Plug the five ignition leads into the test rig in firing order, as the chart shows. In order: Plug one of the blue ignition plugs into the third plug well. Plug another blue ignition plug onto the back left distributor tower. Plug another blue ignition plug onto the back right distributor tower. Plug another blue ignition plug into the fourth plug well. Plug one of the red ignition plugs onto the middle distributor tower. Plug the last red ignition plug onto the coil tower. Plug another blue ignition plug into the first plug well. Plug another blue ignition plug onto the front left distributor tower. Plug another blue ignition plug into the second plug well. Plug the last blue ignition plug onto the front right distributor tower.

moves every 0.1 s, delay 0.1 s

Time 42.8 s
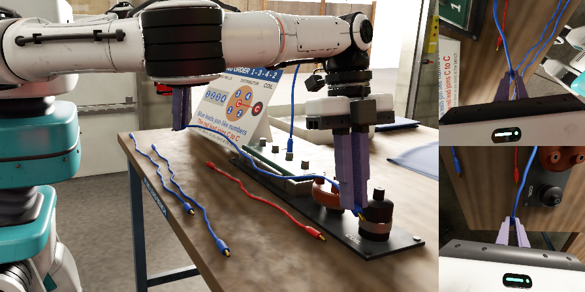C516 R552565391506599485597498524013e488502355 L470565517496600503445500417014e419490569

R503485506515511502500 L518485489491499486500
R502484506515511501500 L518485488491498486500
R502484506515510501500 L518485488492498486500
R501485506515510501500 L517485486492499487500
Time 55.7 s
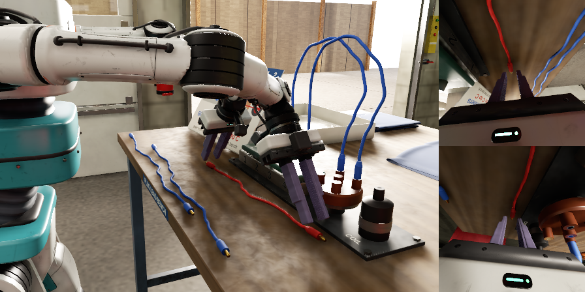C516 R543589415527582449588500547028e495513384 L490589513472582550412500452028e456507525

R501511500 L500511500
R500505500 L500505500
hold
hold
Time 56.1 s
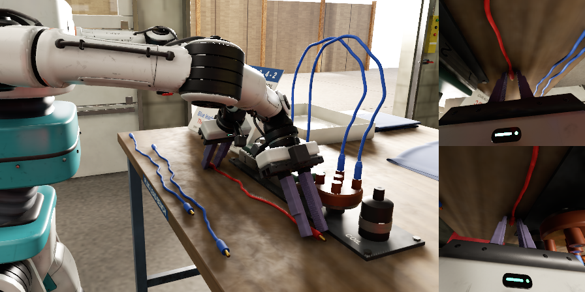C516 R544593415528582449588500548028e495514385 L490593513473582551412500452027e456509524

R500502500500500501472 L500503500500500500472
hold
hold
hold
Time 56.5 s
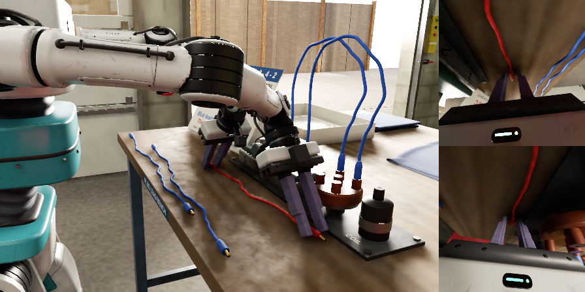C516 R544593415528582449588500548026e495514385 L490593513473582551412500452028e456509524

hold
L500503501
hold
hold
hold
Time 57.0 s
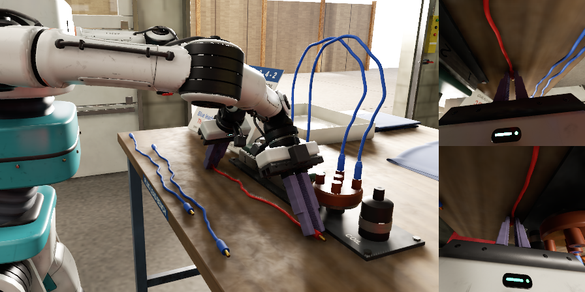C516 R543593415528582449588500548013e495514385 L490593513473582551412500452013e456509524

hold
R501492499503502501500 L502493500497499498500
R502480498506504503500 L503481498495497497500
R503466497509506504500 L505465495492496495500
R503458496511507505500 L506458493490495494500e490471521
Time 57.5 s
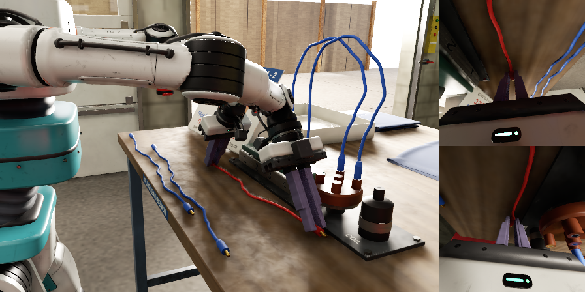C516 R544587415523585453590500544013e495510380 L491588512474585546413500450013e454503529

R504460496513509505500 L509460491488494492500e489471520
R504467496514511505500 L511467488487493492500e490480517
R505475496514511504500 L514474485488492491500
R506480497515511503500 L515480484488492490500
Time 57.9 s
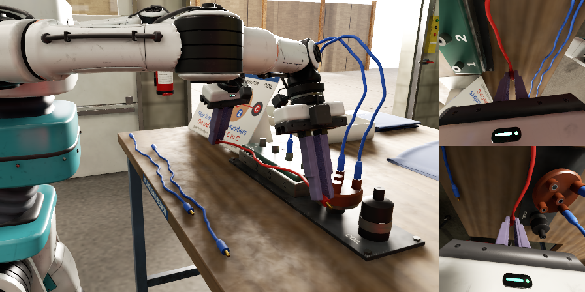C516 R546571413511595469595499531013e493503372 L495571508482595527419501442013e450493537

R506484497515511503500 L515484485489492490500
R506485497515511502500 L516485484489492491500
R506485496515511502500 L517484483489493490500
R506485496515511502500 L517484482489493489500
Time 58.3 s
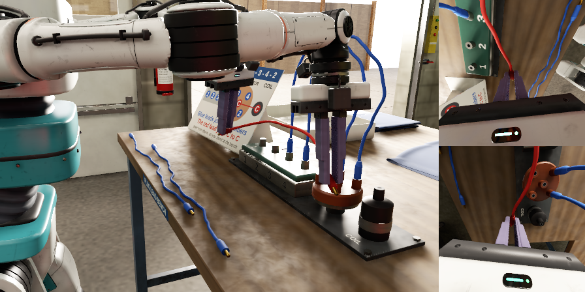C516 R548564411504599491599497514013e491502365 L502564501494599509427502432013e447491542

R506484496514511501500 L516485481489492489500
R506484496514511500500 L516485480489492489500
R506485494515512499500 L517485479490492489500
R505486494515512499500 L517485477491492489500
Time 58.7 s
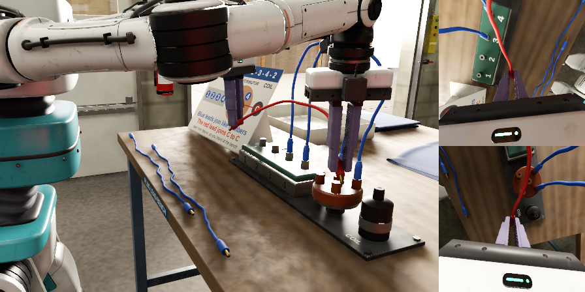C516 R551557409503599512600497496013e488502356 L510557492511599493436502423013e444490545

R504486494515511499500 L517485475491493488500
R505485494515511498500 L517485476491492487500
R506485494514512497500 L519486474491492488500
R507486495514512497500 L521487472492492488500
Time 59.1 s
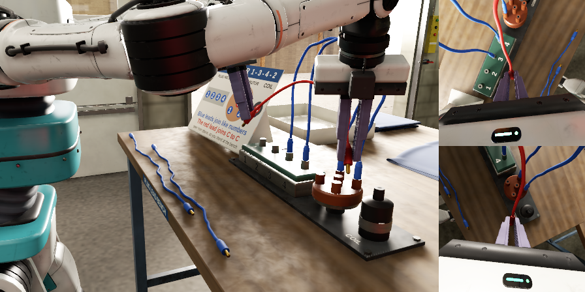C516 R553550407510594533597497477013e483504346 L517550481530594482446502416013e444490546

R510489496514512496500 L525490470493492487500
R513490498514512496500 L530492468493492487500
R516492503514511495500 L535495466493492487500
R519495506513510495500 L540499465493493487500e515504473
